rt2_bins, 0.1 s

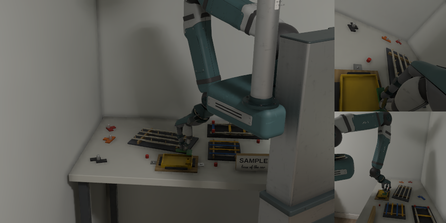R 404 84 61, 0 6 -100, 99 11 0, 2, tips 15 36 125, 21 51 126, 4 56 125. Camera -823 924 768, 79 -50 -36, -53 -85 0

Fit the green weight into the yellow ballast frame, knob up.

0 128 128 126 127 128 129 255 128 128 128 128 128 128 128 128 128
